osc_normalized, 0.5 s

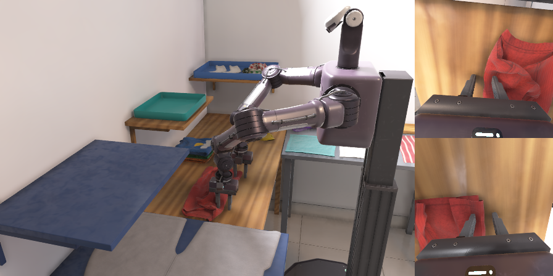R 469 -105 799, 0 0 -100, -100 4 0, 38. L 479 170 797, 1 0 -100, 100 0 1, 36. Base. Camera 161 1365 1624, 28 -88 -39, -96 -29 -3

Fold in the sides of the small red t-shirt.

[0.053, 0.002, -0.007, 0.000, 0.013, -0.001, 0.74, 0.052, -0.001, 0.000, -0.002, 0.005, 0.000, 0.74, 0.000, 0.000, 0.000]
